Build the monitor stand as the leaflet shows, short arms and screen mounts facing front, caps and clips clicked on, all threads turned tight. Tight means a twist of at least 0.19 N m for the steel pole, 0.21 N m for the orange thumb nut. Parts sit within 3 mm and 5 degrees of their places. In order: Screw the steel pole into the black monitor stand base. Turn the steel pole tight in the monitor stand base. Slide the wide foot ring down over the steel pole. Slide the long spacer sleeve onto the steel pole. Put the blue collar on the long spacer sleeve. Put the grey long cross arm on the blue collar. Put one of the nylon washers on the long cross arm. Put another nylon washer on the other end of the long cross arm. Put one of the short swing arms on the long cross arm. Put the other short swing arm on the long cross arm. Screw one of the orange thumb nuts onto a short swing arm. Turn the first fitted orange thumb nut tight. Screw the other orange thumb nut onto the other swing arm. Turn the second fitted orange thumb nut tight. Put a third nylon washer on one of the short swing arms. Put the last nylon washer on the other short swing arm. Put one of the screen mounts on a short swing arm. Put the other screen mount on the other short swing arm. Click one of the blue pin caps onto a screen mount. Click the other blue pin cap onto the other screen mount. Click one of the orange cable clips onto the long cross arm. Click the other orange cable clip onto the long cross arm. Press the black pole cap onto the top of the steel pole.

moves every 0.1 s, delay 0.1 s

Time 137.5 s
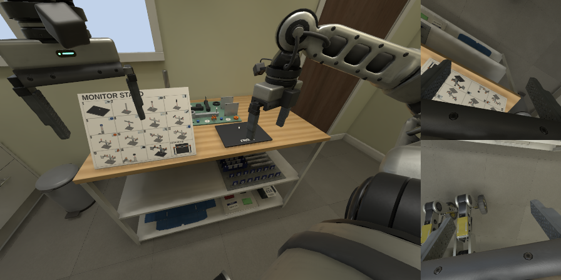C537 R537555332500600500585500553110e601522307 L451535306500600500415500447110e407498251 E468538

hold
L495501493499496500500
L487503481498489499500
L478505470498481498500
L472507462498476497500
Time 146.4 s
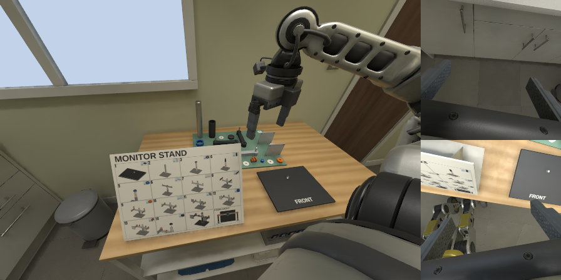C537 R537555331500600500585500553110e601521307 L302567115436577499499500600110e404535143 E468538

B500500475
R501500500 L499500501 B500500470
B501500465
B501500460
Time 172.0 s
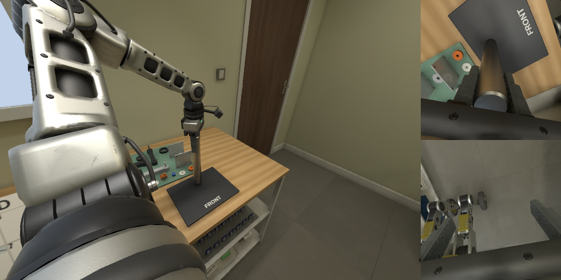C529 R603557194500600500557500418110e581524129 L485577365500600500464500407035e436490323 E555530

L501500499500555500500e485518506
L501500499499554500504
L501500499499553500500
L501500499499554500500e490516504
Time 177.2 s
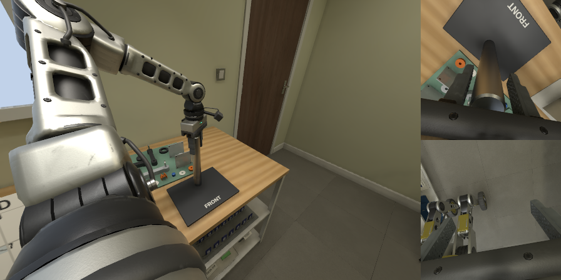C529 R603557194500600500557500418110e581524129 L485577364500600500482500402050e437489323 E555530

L500500500500469500500
hold
L499500500500499500500
hold
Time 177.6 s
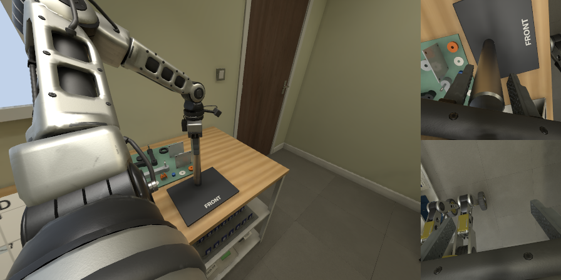C529 R603557194500600500557500418110e581524129 L485577364500600500510500400050e439487322 E555530

L500500500500504500480
L500500501500523500500
L499500501500543500500
L500500497500553500500e485516505
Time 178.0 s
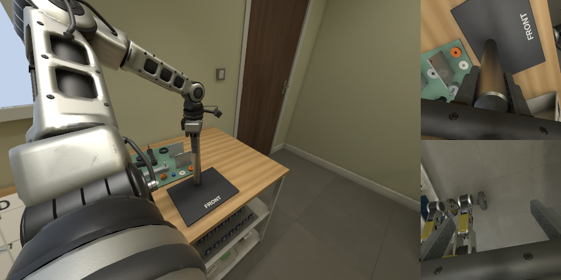C529 R603557194500600500557500418110e581524129 L485577365500600500476500403034e436490323 E555530

L500500498500555500500
L500500498500555500493
L500500499500555500504
L500500499500555500500e490516504
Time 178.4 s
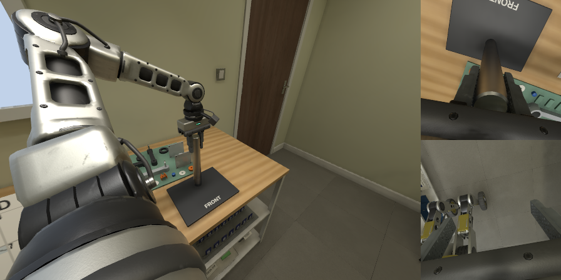C529 R603557194500600500557500418110e581524129 L485577365500600500412500452034e430498325 E555530

L501500499500555500500
L501500499500554500500
L501500499500554500500
L501500499500554500500e495512503
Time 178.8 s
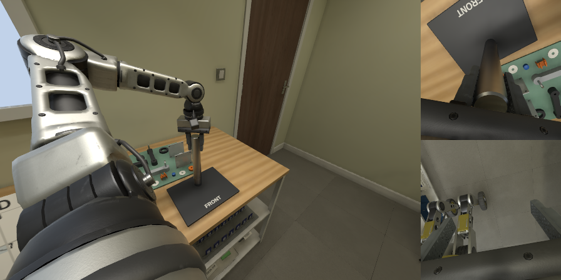C529 R603557194500600500557500418110e581524129 L485577365500600500405500532034e426505327 E555530

L501500499500554500500
L502500499500555500500
L502500499500555500500
L502500498500554500500
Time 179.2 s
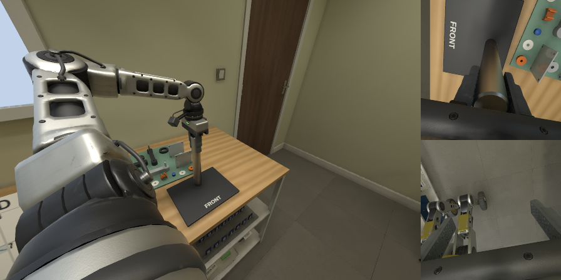C529 R603557194500600500557500418110e581524129 L485577365500600500459500591034e424510328 E555530

L502500498499554500500
L502500498499555500500
L502500498500555500500e499506502
L502500497499554500500
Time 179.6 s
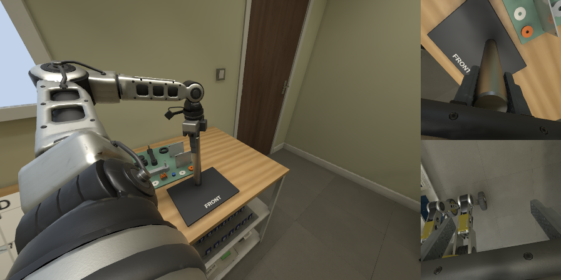C529 R603557194500600500557500418110e581524129 L484577365500600500539500592034e423514329 E555530

L503500497499554500500
L502500497499555500500
L502500497499555500500
L502500497499554500500
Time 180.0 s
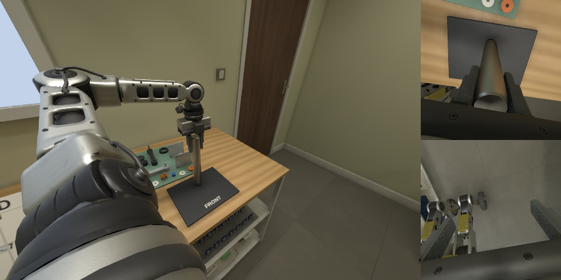C529 R603557194500600500557500418110e581524129 L484578366500600500594500533034e422517329 E555530

L502500496499554500500
L502500496499555500500
L501500496499551500500
L501500496499532500500
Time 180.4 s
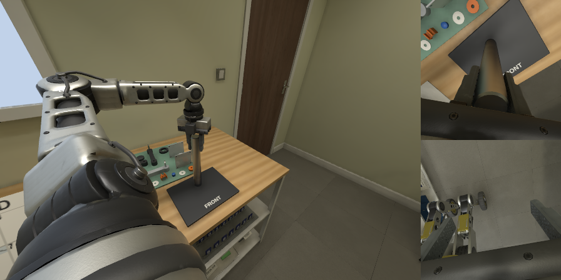C529 R603557194500600500557500418110e581524129 L485578365500600500590500456034e422519330 E555530

hold
hold
hold
L501500496499477500516
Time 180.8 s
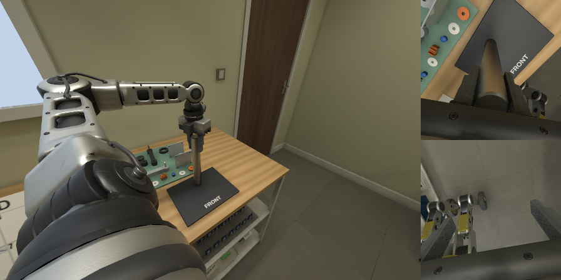C529 R603557194500600500557500418110e581524129 L485578365500600500585500447034e422520330 E555530

L501500495499454500500
L501499497500446501500
L500500500500446501500
L500500500500446500500e501492498
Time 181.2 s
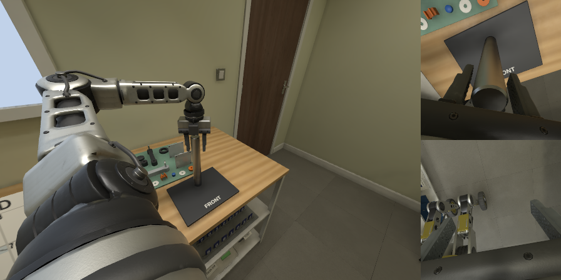C529 R603557194500600500557500418110e581524129 L485578364500600500600500509050e422519330 E555530

L500500500500446500500
L500500500500446500500
L500500500500446500500
L500500500500446501500
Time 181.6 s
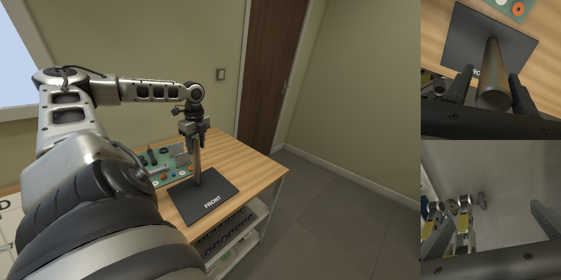C529 R603557194500600500557500418110e581524129 L485578364500600500561500579050e422516329 E555530

L500500500500446500500
L500500500500446500500e503488497
L500500500500446500500
L500500500500446500500
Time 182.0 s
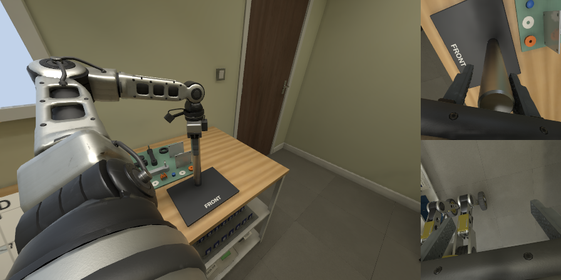C529 R603557194500600500557500418110e581524129 L485578364500600500473500596050e424511328 E555530

L500500500500446500500
L499500500500446501500
L500500500500446500500
L500499500500446500500e506486497
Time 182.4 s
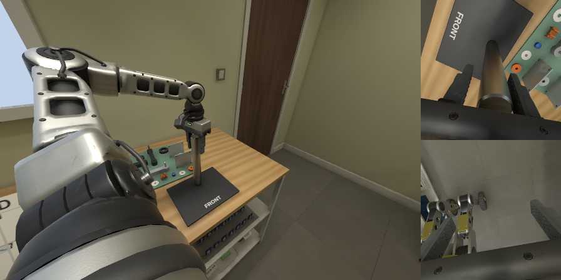C529 R603557194500600500557500418110e581524129 L485578364500600500411500546050e425506327 E555530

L500500500500446500500
L500500500500446500500
L500500500500446500500e509484496
L500500500500446500500
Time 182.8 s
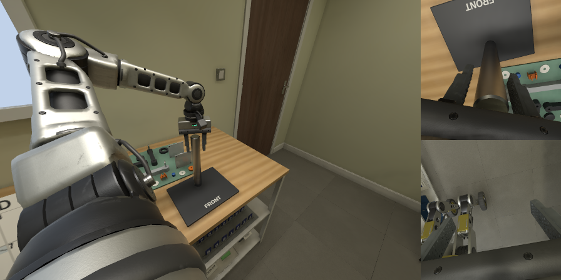C529 R603557194500600500557500418110e581524129 L485578364500600500406500466050e429500326 E555530

L500500500500446500500
L500500500500446500500e513482495
L500500500500446500500
L500499500500446500500
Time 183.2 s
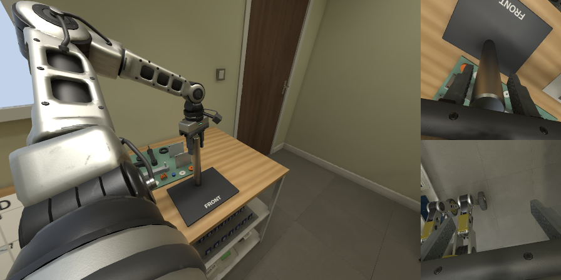C529 R603557194500600500557500418110e581524129 L485578364500600500462500408050e434492324 E555530

L500499500500450500500
L500500501500469500500
L500500500500489500500
L500500500
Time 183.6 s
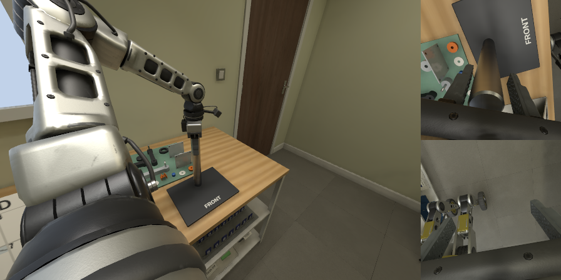C529 R603557194500600500557500418110e581524129 L485578364500600499510499400050e438488322 E555530

hold
L500500500500504500480
L500500501500524500500e495506502
L500501501500544500500
